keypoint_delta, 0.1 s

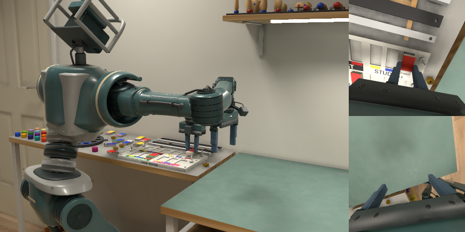R 176 351 1258, 1 100 0, -63 0 -77, 110. L 81 465 1593, -1 100 0, 86 0 -51, 29. Base. Camera 514, 0 19 98, 100 -1 0

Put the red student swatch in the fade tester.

L500509501494499505508499497 B500500500
